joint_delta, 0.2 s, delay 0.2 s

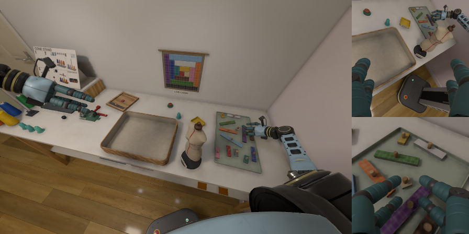R joints -3 45 25 52 93 -52 14, 450 -632 65, 76 11 -64, 14 -99 0, 25, tips 19 -20 131, 19 20 131, -19 20 131, -19 -20 131. L joints 75 51 -49 84 -63 90 -108, 523 174 435, 2 -74 -68, -82 -40 41, 112, tips 19 66 131, 19 -66 131, -19 -66 131, -19 66 131. Torso joints 776. Base. Camera 129 -26 696, 65 -21 -73, -31 -95 0

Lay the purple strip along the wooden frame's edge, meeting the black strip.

R505497497491498503493498t500502500i500497500m500498500r500503500 L500500500499500500500500 B500500500
